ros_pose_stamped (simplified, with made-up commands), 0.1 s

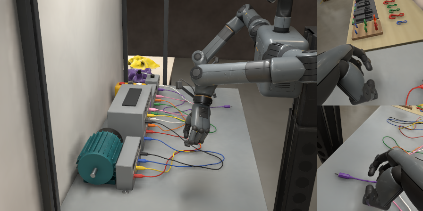R 290 -315 59, -37 -9 -92, 0 100 -10, 9, tips 17 28 107, 26 64 109, 6 44 75, -13 40 66. L 410 470 203, 37 -6 -93, 28 -94 17, 10, tips 17 -28 108, 26 -65 109, 6 -44 75, -13 -41 67. Base. Camera 388 1640 847, 9 -91 -40, -99 -11 1
right_pose: {position: {x: 0.2901, y: -0.3146, z: 0.0588}, orientation: {x: -0.009, y: -0.980, z: 0.048, w: 0.191}}
right_gripper: {position: 0.0094}
right_thumb: {thumb_x: 0.0169, thumb_y: 0.0280, thumb_z: 0.1074}
right_index: {index_x: 0.0255, index_y: 0.0642, index_z: 0.1088}
right_middle: {middle_x: 0.0056, middle_y: 0.0436, middle_z: 0.0748}
right_ring: {ring_x: -0.0131, ring_y: 0.0405, ring_z: 0.0664}
left_pose: {position: {x: 0.4096, y: 0.4700, z: 0.2026}, orientation: {x: 0.969, y: 0.158, z: 0.179, w: 0.059}}
left_gripper: {position: 0.0101}
left_thumb: {thumb_x: 0.0168, thumb_y: -0.0277, thumb_z: 0.1075}
left_index: {index_x: 0.0256, index_y: -0.0649, index_z: 0.1093}
left_middle: {middle_x: 0.0056, middle_y: -0.0436, middle_z: 0.0748}
left_ring: {ring_x: -0.0131, ring_y: -0.0406, ring_z: 0.0665}
base: {forward: 0.0000, left: 0.0000, turn_left: 0.000}

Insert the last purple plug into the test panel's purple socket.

right_pose: {position: {x: 0.2619, y: -0.3023, z: 0.0497}, orientation: {x: -0.119, y: -0.973, z: 0.022, w: 0.195}}
right_gripper: {position: 0.0098}
right_thumb: {thumb_x: 0.0166, thumb_y: 0.0285, thumb_z: 0.1075}
right_index: {index_x: 0.0256, index_y: 0.0642, index_z: 0.1088}
right_middle: {middle_x: 0.0056, middle_y: 0.0437, middle_z: 0.0748}
right_ring: {ring_x: -0.0132, ring_y: 0.0405, ring_z: 0.0665}
left_pose: {position: {x: 0.4098, y: 0.4701, z: 0.2025}, orientation: {x: 0.969, y: 0.158, z: 0.179, w: 0.059}}
left_gripper: {position: 0.0102}
left_thumb: {thumb_x: 0.0168, thumb_y: -0.0273, thumb_z: 0.1077}
left_index: {index_x: 0.0252, index_y: -0.0648, index_z: 0.1093}
left_middle: {middle_x: 0.0056, middle_y: -0.0435, middle_z: 0.0753}
left_ring: {ring_x: -0.0133, ring_y: -0.0410, ring_z: 0.0670}
base: {forward: -0.0001, left: 0.0000, turn_left: 0.000}
